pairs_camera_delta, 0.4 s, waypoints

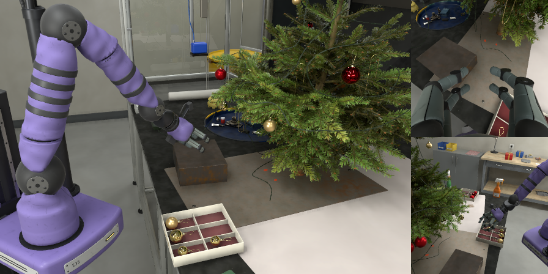R -27 20 1280, 51 41 76, 72 28 -63, 39, tips 18 -28 147, 18 27 147, -18 27 147, -18 -27 146. Camera 767, 0 -91 -40

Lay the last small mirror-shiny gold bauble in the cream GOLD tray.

position x=+8 y=-74 z=+43 rotation rx=+16.0 ry=+7.9 rz=-13.7 grip=+1 thumb thumb_x=+0 thumb_y=-1 thumb_z=+0 index index_x=+0 index_y=+0 index_z=+0 middle middle_x=+0 middle_y=+0 middle_z=+0 ring ring_x=+0 ring_y=+0 ring_z=+0
